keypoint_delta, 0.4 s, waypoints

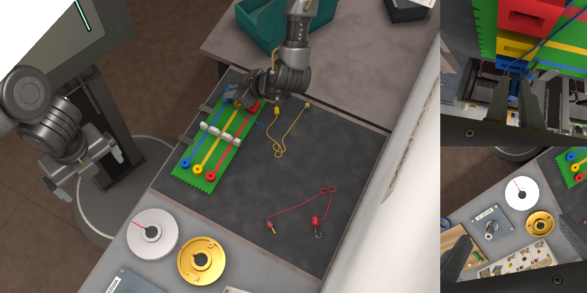R -283 772 322, 0 100 0, 75 0 66, 110. L -19 1105 724, -62 70 35, -50 0 -87, 13. Base. Camera 1166, -4 90 44, 100 5 0

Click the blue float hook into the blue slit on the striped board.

R502500501500500499500500499 L501498501492502485509502514 B500500500
